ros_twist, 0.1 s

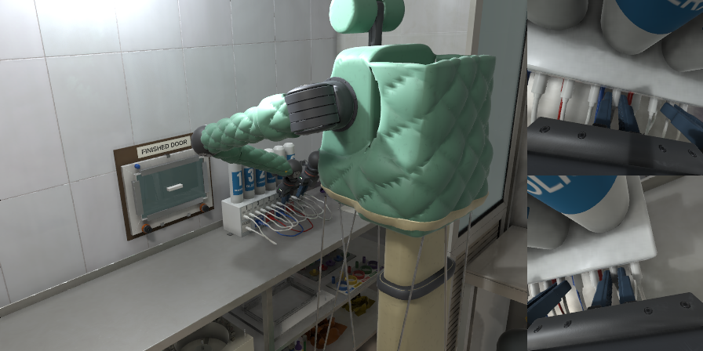R 724 -316 105, 40 19 -90, 9 -98 -17, 12. L 712 -206 104, 42 -12 -90, 8 -98 17, 12. Base. Camera -763 1078 880, 75 -59 -31, -63 -78 -4

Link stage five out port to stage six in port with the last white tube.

right_twist: {linear: {x: 0.000, y: 0.000, z: 0.000}, angular: {x: 0.00, y: 0.00, z: 0.00}}
right_gripper: {position: 0.000}
left_twist: {linear: {x: -0.030, y: -0.006, z: -0.001}, angular: {x: -0.09, y: 0.10, z: 0.01}}
left_gripper: {position: 0.000}
cmd_vel: {linear: {x: 0.000, y: 0.000}, angular: {z: 0.00}}
